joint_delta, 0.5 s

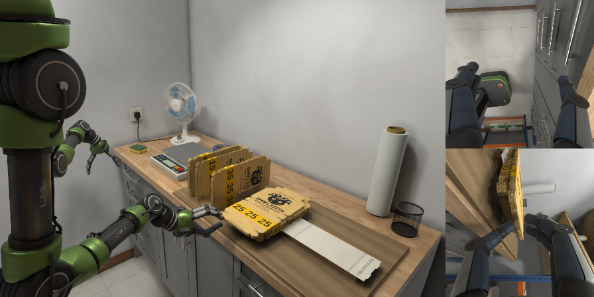R joints -23 -20 110 -40 -64 62, 502 -229 988, 87 -49 -6, 5 -3 100, 16, tips 0 -17 145, 12 16 146, -12 17 147. L joints 54 15 87 37 -82 115, 439 592 927, 3 2 -100, 98 -22 2, 126, tips 0 75 145, 12 -74 147, -12 -74 147. Torso joints 730. Base. Camera -21 -794 1538, 65 67 -36, 72 -69 0

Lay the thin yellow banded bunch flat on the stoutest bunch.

R615537522617492330502t500499501i500501500m500501500 L499500499499501500500 B500500500
